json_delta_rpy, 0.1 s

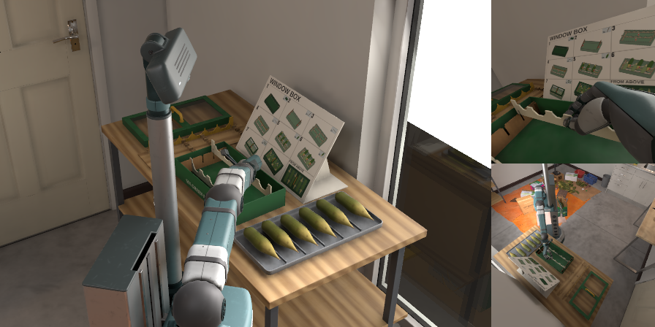R -41 878 935, -57 54 -61, 65 76 6, 0, tips 15 40 124, 21 54 124, 4 52 124. Base. Camera 387 -1044 2199, -18 83 -54, 98 21 0

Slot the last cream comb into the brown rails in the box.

{"arm": {"position": {"x": -0.1, "y": 0.7, "z": -5.2}}}
